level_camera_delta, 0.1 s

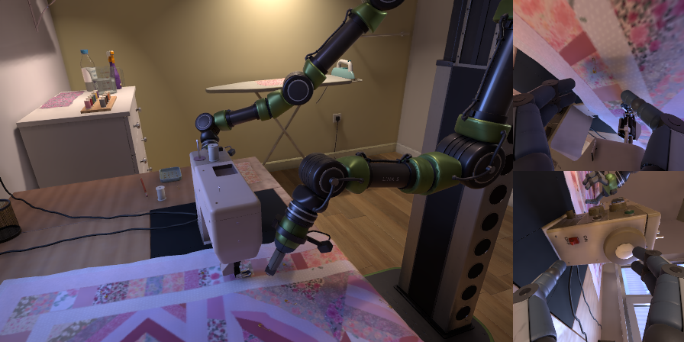R -158 409 923, 12 11 -99, -5 -99 -11, 96, tips 0 -57 145, 12 56 147, -12 56 147. L 30 475 592, -24 88 41, -47 27 -84, 63, tips 0 41 140, 12 -40 141, -12 -39 141. Camera 515, -2 40 91, 100 4 0

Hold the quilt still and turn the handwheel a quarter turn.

R497490499503503485501t500499500i500500500m500500500 L505501500493485484501t500501500i500500500m500501500
